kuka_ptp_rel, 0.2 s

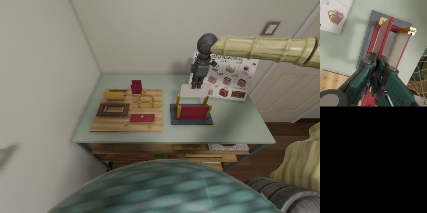R joints 112 62 66 117 98 82 -28, 645 -312 229, -1 0 -100, -99 16 1, 5. Torso joints 708. Base. Head -10 51. Camera 125 -14 731, 62 -11 -78, -17 -99 0

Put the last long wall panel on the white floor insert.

PTP_REL {A1 -0.30, A2 -0.07, A3 -0.20, A4 -0.02, A5 -0.31, A6 -0.36, A7 0.05}
GRIP(0.0)
